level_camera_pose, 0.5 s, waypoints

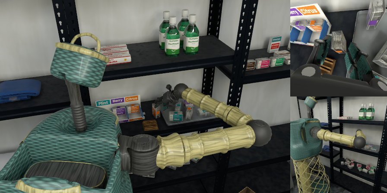R 72 940 1437, -47 72 51, 88 45 18, 48. Base. Camera 1046, -1 52 85, 100 3 0
R518735609453572551588545518048 B500500500

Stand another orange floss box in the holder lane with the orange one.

R517736606467559574592503539048
